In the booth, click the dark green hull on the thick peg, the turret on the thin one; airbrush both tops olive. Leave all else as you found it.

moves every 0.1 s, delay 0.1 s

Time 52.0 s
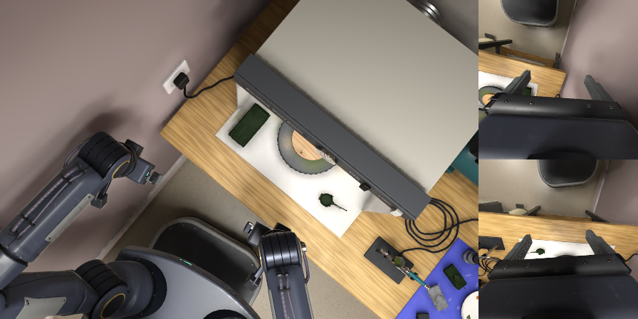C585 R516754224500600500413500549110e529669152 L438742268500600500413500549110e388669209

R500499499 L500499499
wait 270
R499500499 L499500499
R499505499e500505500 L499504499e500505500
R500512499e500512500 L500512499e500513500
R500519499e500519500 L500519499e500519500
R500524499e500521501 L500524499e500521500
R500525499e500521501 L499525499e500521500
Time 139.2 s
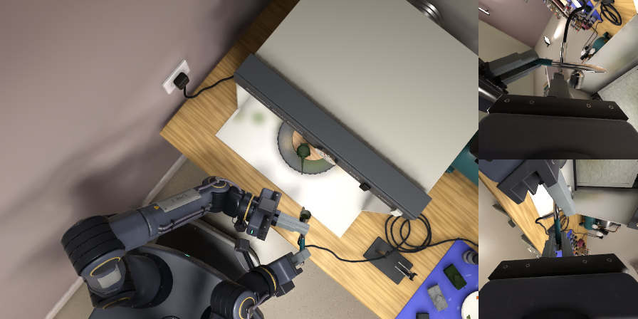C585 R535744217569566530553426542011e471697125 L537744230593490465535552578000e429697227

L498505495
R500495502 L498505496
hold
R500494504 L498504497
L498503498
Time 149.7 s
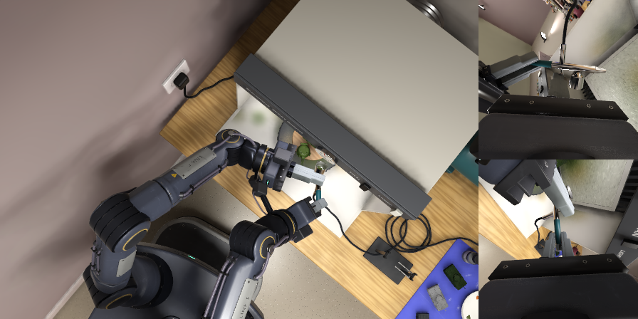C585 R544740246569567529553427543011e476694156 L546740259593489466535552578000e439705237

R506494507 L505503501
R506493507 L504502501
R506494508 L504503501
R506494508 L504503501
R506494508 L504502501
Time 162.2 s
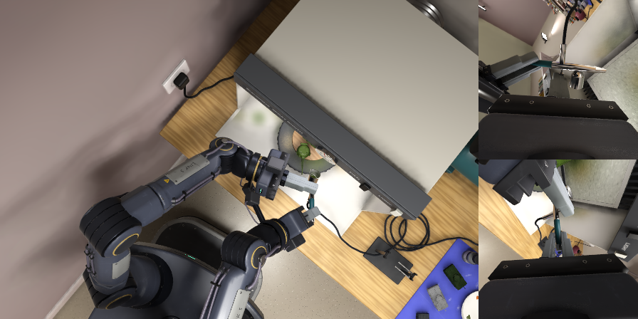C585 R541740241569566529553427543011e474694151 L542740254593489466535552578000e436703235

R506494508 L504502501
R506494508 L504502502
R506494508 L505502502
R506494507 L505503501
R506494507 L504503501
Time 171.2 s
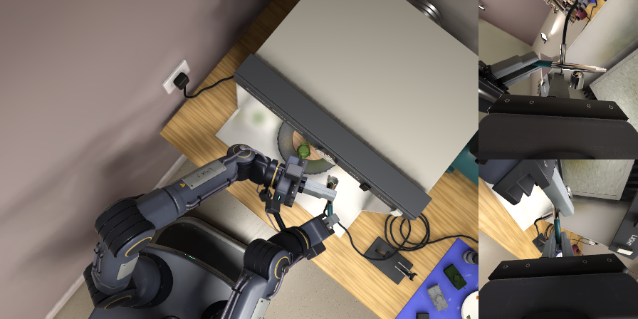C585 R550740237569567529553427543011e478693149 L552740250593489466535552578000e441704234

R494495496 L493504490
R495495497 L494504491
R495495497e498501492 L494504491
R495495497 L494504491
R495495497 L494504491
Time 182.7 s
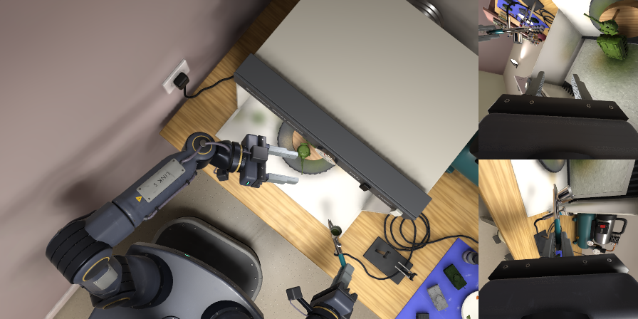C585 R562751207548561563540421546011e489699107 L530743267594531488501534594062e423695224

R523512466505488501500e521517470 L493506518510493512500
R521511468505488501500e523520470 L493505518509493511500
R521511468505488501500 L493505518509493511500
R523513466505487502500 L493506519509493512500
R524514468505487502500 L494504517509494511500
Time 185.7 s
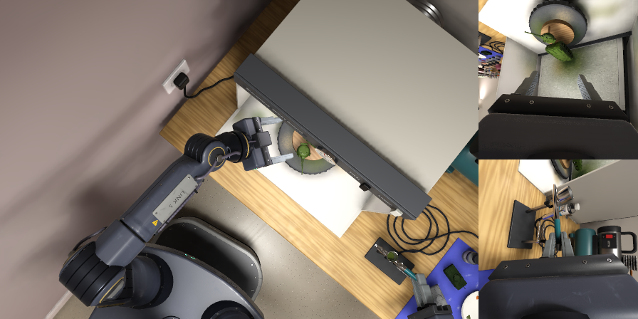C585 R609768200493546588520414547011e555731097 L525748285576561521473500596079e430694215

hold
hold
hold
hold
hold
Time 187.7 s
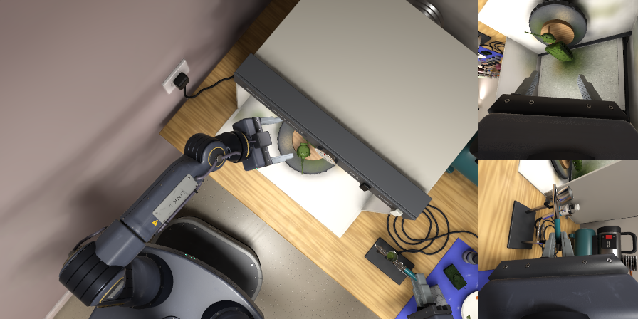C585 R609768201493546588520414547011e555731097 L525748285576561521473500596079e430694215

hold
hold
hold
hold
hold
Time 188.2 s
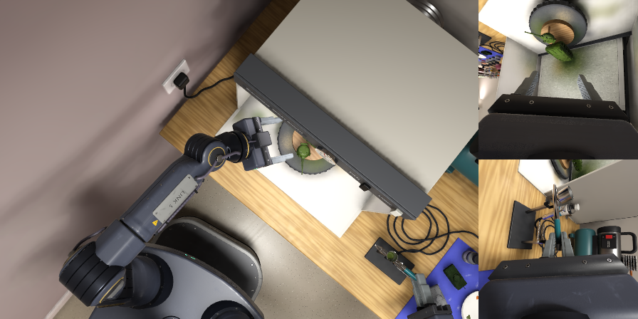C585 R609768201493546588520414547011e555731097 L525748285576561521473500596079e430694215

hold
hold
hold
hold
hold
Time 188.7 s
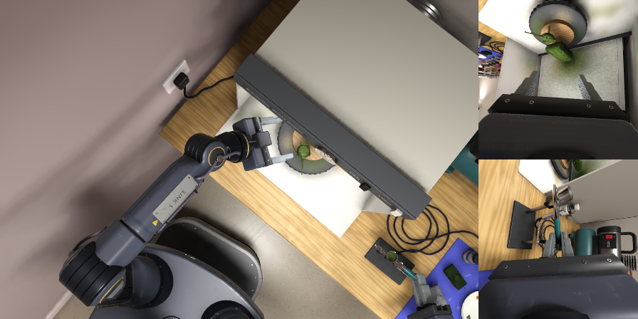C585 R609768200493546588520414547011e555731097 L525748285576561521473500596079e430694215

hold
hold
hold
hold
hold
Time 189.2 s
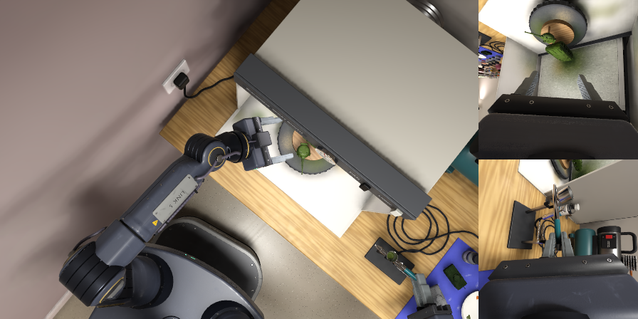C585 R609768200493546588520414547011e555731097 L525748285576561521473500596079e430694215

hold
hold
hold
hold
hold
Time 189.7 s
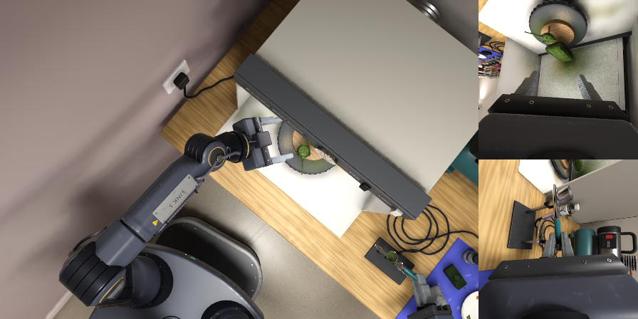C585 R609768200493546588520414547011e555731097 L525748285576561521473500596079e430694215

hold
hold
hold
hold
hold
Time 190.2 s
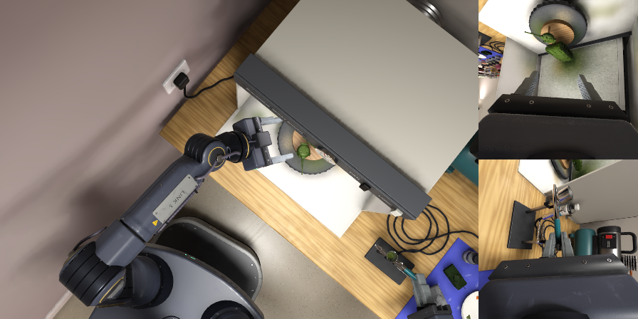C585 R609768200493546588520414547011e555731097 L525748285576561521473500596079e430694215

hold
hold
hold
hold
hold
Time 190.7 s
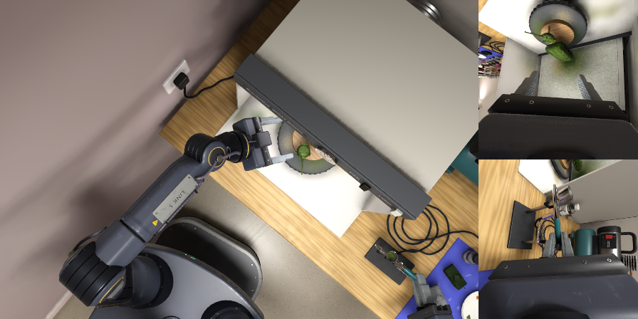C585 R609768200493546588520414547011e555731097 L525748285576561521473500596079e430694215

hold
hold
hold
hold
hold
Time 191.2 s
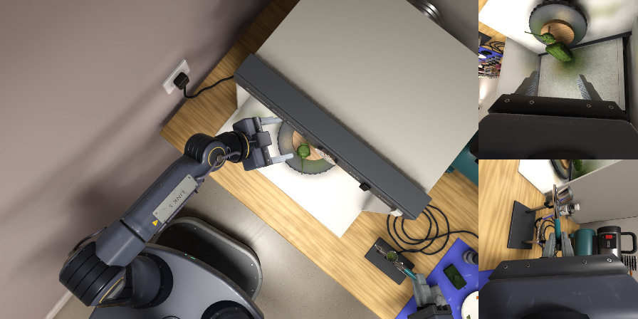C585 R609768201493546588520414547011e555731097 L525748285576561521473500596079e430694215

hold
hold
hold
hold
R500499500501499500500
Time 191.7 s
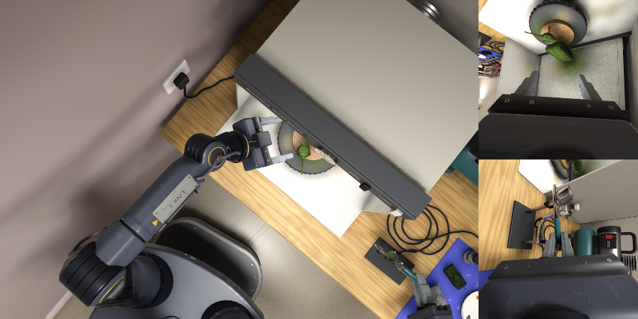C585 R609768201493546588520414547011e555731097 L525748285576561521473500596079e430694215

R501501499
R502503499501499499500
R503503499501499499500
R505503497501499500500
R506502495501499500500
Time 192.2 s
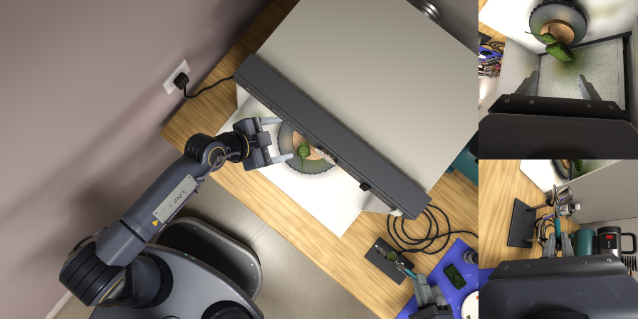C585 R610769200491545589519413546011e557733097 L525748285576561521473500596079e430694215

R505502494502499501500
R505503495502500502500
R504504496503501503500
R503507497503500504500
R502509497504500505500
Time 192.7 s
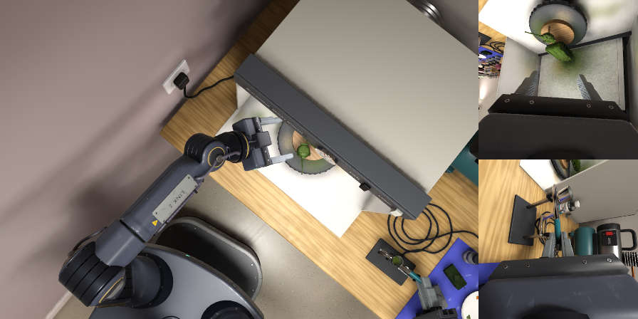C585 R613771198489541590521412543011e559738096 L525748285576561521473500596079e430693215

R502511497503500505500
R502512497502501504500
R502513497501501503500
R502514497499501502500
R502516497497500501519
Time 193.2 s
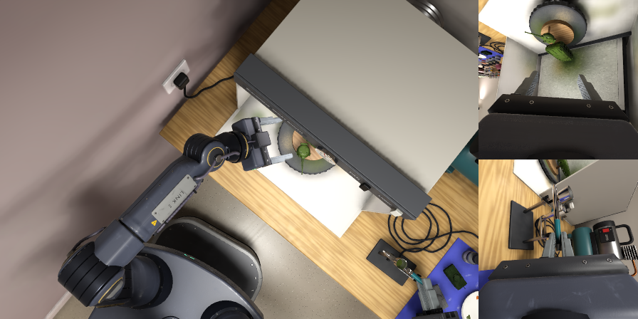C585 R614771198486531594530411534011e562745094 L524748285576561521473500596079e430693215

hold
hold
hold
hold
hold
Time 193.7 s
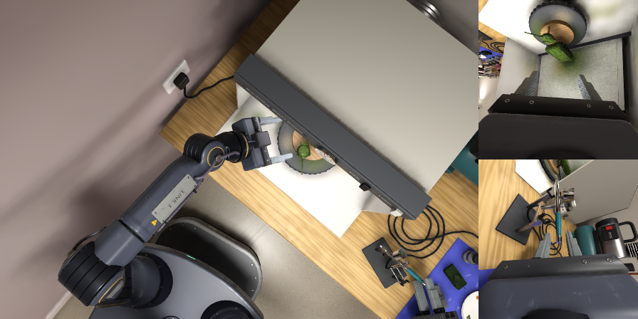C585 R615776197485531594532412534030e562746094 L525749285576561521473500596079e430694215

hold
R498498500
hold
hold
hold
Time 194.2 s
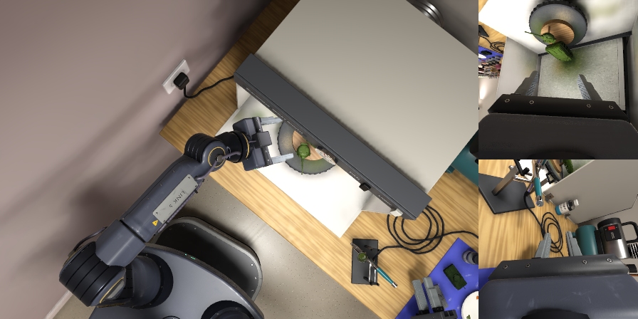C585 R614776197485533593531412536030e562745094 L525748285576561521473500596079e430694215

hold
hold
hold
hold
hold
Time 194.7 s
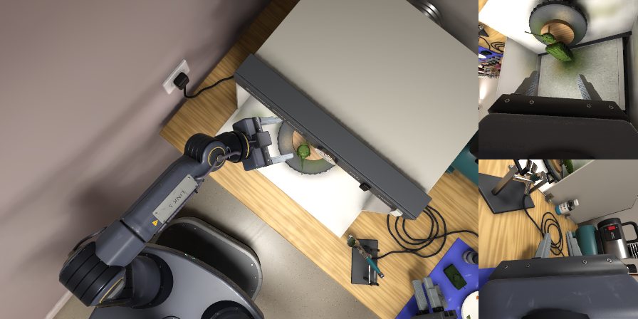C585 R614775197485533593530412536030e562745094 L525748285576561521473500596079e430694215

hold
hold
hold
hold
hold
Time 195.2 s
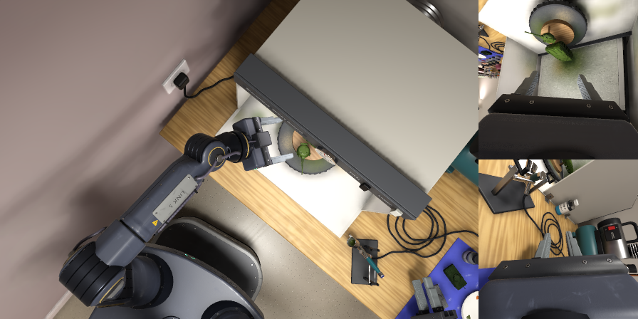C585 R614776197485533593530412536030e562745094 L525748285576561521473500596079e430694215

hold
hold
hold
hold
hold
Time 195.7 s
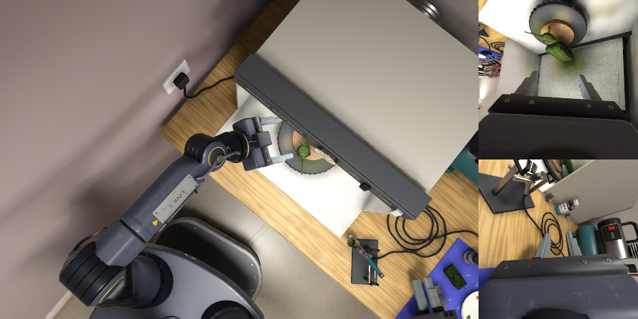C585 R614776197485533593531412536030e562745094 L525748285576561521473500596079e430694215

hold
hold
hold
hold
hold
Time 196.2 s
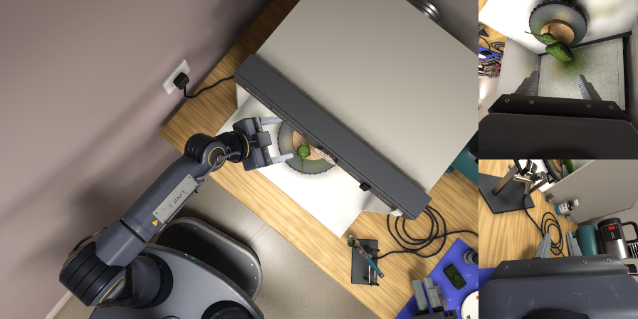C585 R614776197485533593531412536030e562745094 L525748285576561521473500596079e430694215

hold
hold
hold
hold
hold
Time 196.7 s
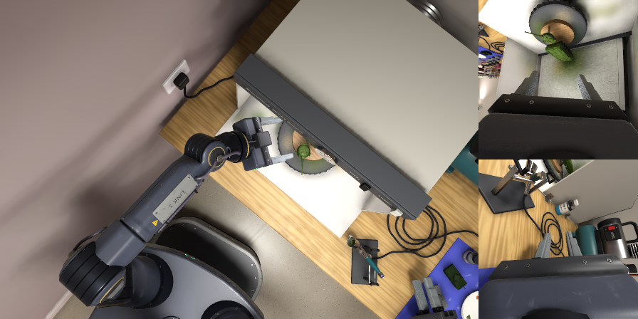C585 R614776197485533593531412536030e562745094 L525748285576561521473500596079e430694215

hold
hold
hold
hold
hold
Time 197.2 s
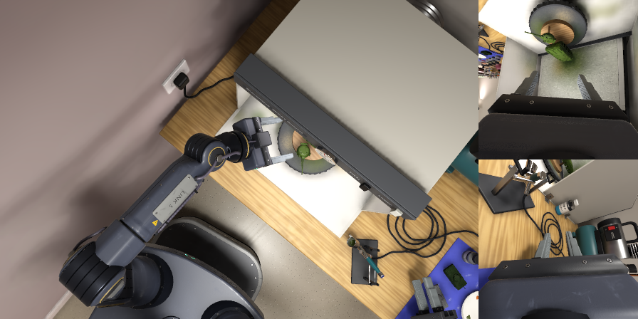C585 R614776197485533593531412536030e562745094 L525748285576561521473500596079e430694215

hold
hold
hold
hold
hold
